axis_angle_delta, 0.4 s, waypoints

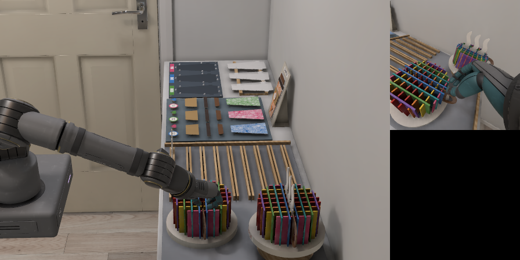R 542 -139 943, -2 47 -88, 100 3 -1, 11, tips 13 28 104, 18 52 105, 4 52 105. Base. Camera 491 -1344 1811, 2 87 -49, 100 -3 0

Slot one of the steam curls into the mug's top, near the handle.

position: -3.8 15.7 -0.1; rotation: -1.00 -0.01 -0.04 13.7; gripper: 1.3; thumb: 0.0 -0.2 0.0; index: 0.0 0.0 0.0; middle: 0.0 0.0 0.0
base: 0.0 0.0 0.0
